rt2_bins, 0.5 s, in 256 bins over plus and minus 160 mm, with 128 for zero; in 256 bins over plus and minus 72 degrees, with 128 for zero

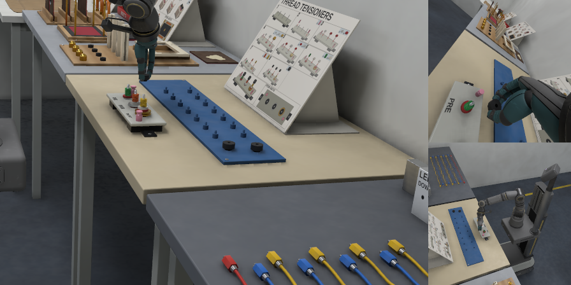R 463 68 86, 1 0 -100, 51 86 0, 18, tips 13 22 104, 20 53 106, 6 52 105. Base. Camera 35 -1536 470, 34 89 -31, 94 -33 8

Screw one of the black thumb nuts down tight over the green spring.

0 105 129 127 127 128 163 244 128 128 128 128 128 128 128 128 128 128 128 128
